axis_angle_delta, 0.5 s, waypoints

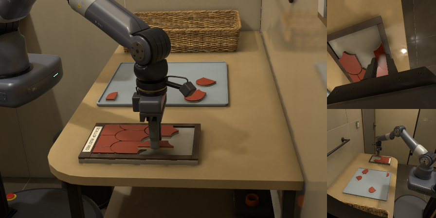R 635 -238 850, 0 1 -100, 21 -98 -1, 26. Base. Camera 971 -1103 1355, -31 85 -42, 95 32 -5

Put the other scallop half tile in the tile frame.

position: 0.0 0.2 0.0; rotation: 0.35 0.11 -0.93 0.1; gripper: 1.6
base: 0.0 0.0 0.0
